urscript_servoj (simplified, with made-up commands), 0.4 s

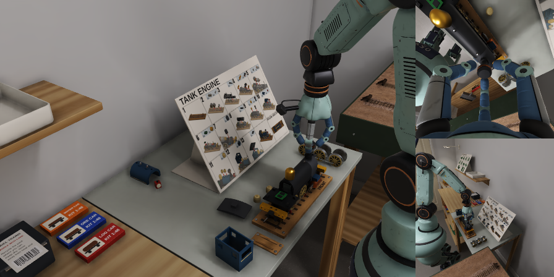R joints 52 -2 133 10 44 34, 185 -247 159, 0 0 -100, -5 -100 0, 36, tips 0 -26 146, 23 13 147, -23 13 146. Torso joints 243. Base. Camera 191 708 744, 24 -82 -52, -96 -26 -3
servoj([0.9071, -0.0314, 2.3178, 0.1807, 0.7603, 0.5920])
rq_move(190)
set_thumb([0.000, -0.026, 0.146])
set_index([0.023, 0.013, 0.147])
set_middle([-0.023, 0.013, 0.146])
set_torso([0.243])
set_base([0.000, 0.000, 0.0000])

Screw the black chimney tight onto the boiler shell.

servoj([0.9046, -0.0305, 2.3168, 0.1767, 0.7613, -0.2781])
set_index([0.022, 0.013, 0.147])
set_middle([-0.022, 0.013, 0.146])
